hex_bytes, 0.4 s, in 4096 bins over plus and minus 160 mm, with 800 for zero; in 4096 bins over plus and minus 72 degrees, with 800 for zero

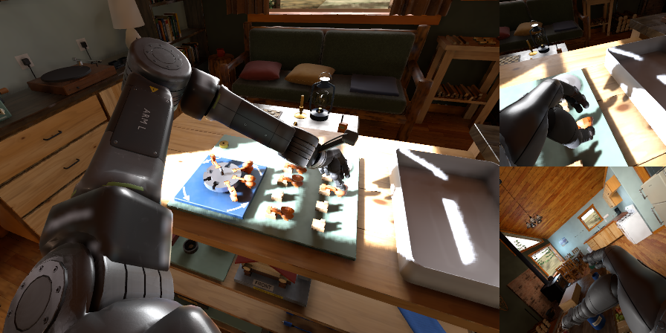R 493 -66 -124, 73 9 68, 68 -23 -70, 96, tips 15 -12 123, 21 106 124, 4 106 125, -13 107 122, -28 104 102. L 237 459 481, 50 85 -18, -35 0 -94, 32, tips 15 -23 124, 24 -71 126, 7 -70 125, -10 -40 66, -21 -39 59. Base. Head 49 38. Camera 534, -3 64 77, 100 4 0

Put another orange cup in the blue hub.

8008017FC80080080000080080080080080080080080080080080080080080080077E8048CC800800800CA97FE7AF8018008568007FE8497FE800800800800800800800800800800800
